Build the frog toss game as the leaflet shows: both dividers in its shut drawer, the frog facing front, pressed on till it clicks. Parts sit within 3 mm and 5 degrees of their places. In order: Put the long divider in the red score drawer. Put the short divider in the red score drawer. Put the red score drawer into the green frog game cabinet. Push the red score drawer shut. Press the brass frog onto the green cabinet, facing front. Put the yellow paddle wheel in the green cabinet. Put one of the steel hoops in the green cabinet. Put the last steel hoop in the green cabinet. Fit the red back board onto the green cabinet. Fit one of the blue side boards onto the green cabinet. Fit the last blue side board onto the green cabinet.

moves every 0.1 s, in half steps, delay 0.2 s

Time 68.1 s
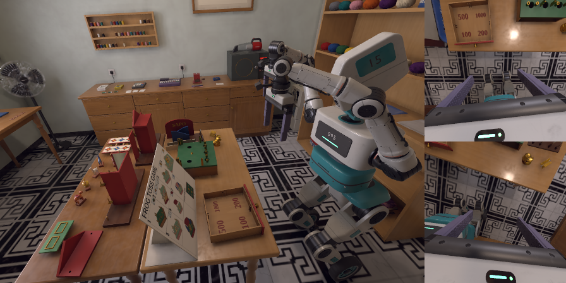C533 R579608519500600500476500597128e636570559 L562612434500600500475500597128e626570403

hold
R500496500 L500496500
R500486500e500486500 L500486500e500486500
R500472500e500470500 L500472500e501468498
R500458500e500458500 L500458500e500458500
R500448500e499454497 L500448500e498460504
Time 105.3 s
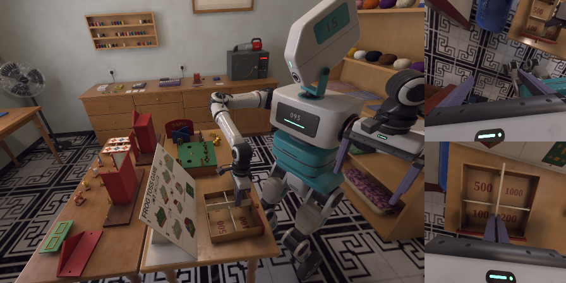C533 R520678395495600499482500598003e504590465 L599606347500600500446500584128e664573333

R507500499501500498500e501502498
R503504499501500494500e498506504
R502506501502500492500
R502504501501500494500
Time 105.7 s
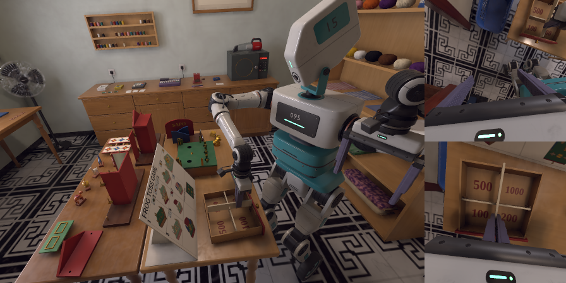C533 R521679395497600499482500598003e504590465 L599606347500600500446500584128e664573333

hold
hold
R500500500
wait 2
R500502500
R500504500
R500510500
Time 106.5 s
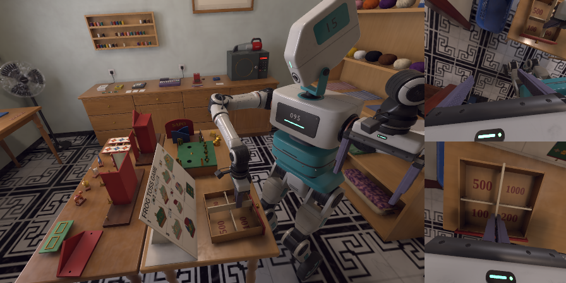C533 R522679395500600500482500598003e504591465 L599606347500600500446500584128e664573333

R500516500
hold
R500504500
hold
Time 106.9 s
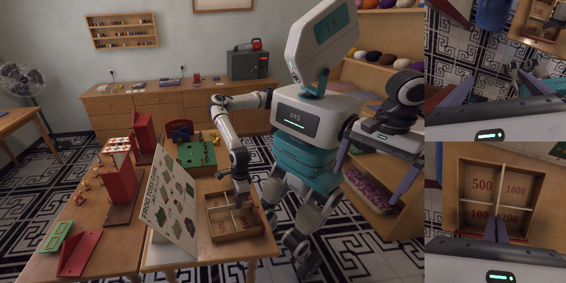C533 R522682395500600500482500598003e504592465 L599606347500600500446500584128e664573333

hold
R501502498
R504504497
R504508497
R504512497
R503514499
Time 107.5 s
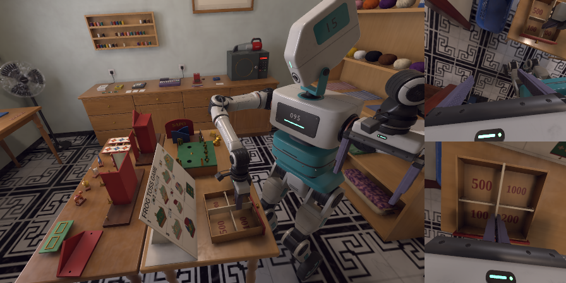C533 R522683395500600500482500598003e504592464 L599606347500600500446500584128e664573333

R501514498
R500508500
hold
hold
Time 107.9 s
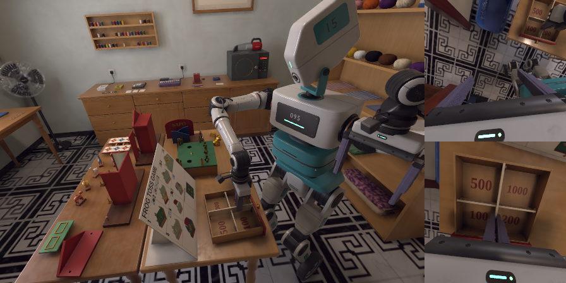C533 R522685395500600500482500598003e505594464 L599606347500600500446500584128e664573333

R500510500
R500520500500500500511
R500516500
hold
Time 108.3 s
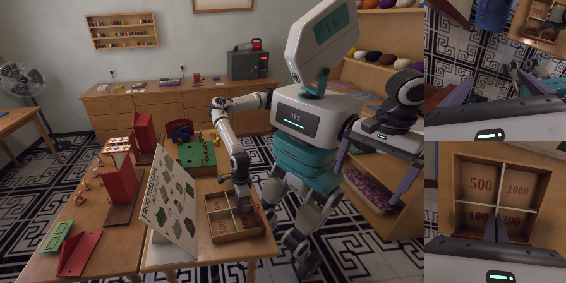C533 R522687395500600500482500598003e505595463 L599606347500600500446500584128e664573333

hold
hold
hold
R500500500
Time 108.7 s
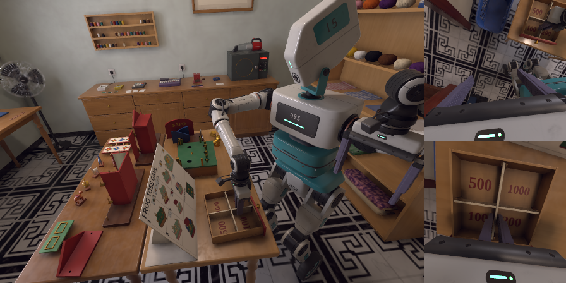C533 R522688395500600500482500598014e505596463 L599606347500600500446500584128e664573333

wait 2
R500484500
R500466500
R500452500
R500448500
R500454500
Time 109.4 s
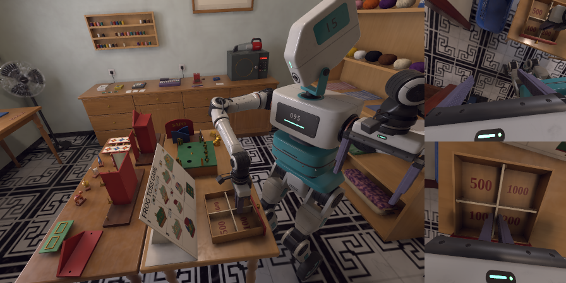C533 R522683394500600500482500598014e504592464 L599606347500600500446500584128e664573333

R500466500
R500482500
hold
R500500500
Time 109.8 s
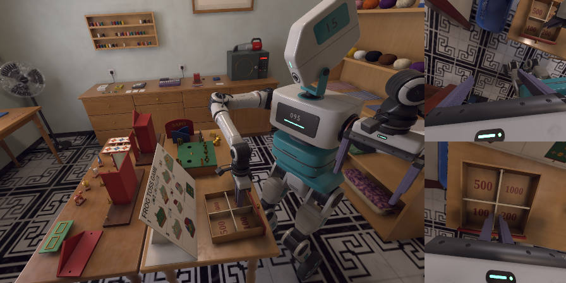C533 R522674394500600500482500598014e504588465 L599606347500600500446500584128e664573333

hold
B499500499
B493500494
B481500485
B467501475
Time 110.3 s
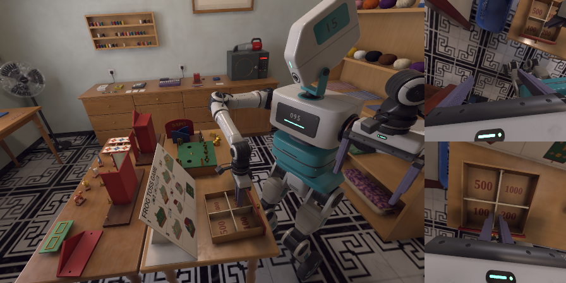C533 R522674395500600500482500598014e505588467 L599606347500600500447500585128e664573333

R503498504 B455501466
B446502458
L499500502 B441503454
R499498502 B438503452
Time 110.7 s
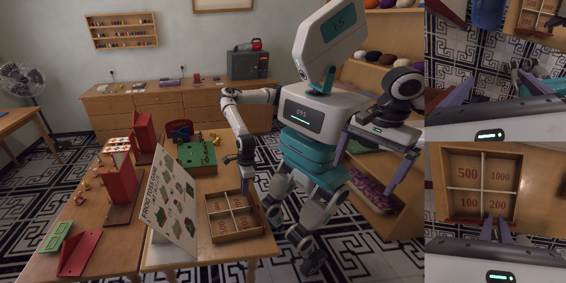C533 R535674417500600500494500600014e522588486 L605606361500600500457500590128e667573338

B439502453
B444502456
B452502462
R499502497 B462502470
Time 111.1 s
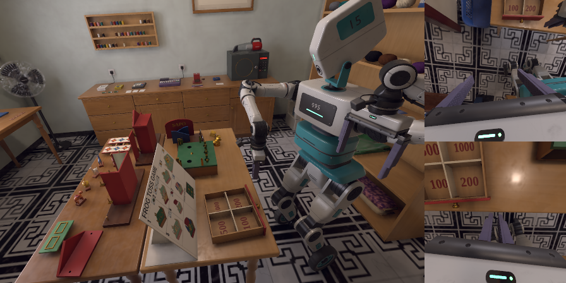C533 R553674441500600500508501600014e551588512 L614606376500600500470500595128e673573344

B474501480
L499500497 B488500490
R499502497 B501500491
B513500480
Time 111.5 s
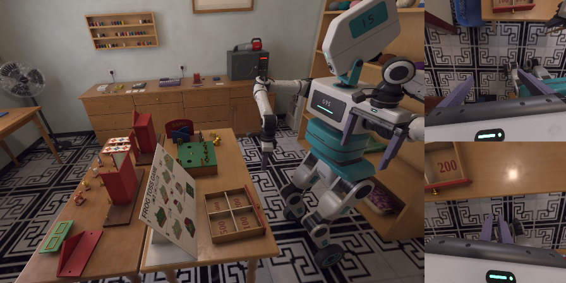C533 R560674449499600500513501599014e565588522 L619606380500600500475500597128e676573346

R497502501 B522499463
B529498448
L496500503 B533498438
R499500502 B535498436
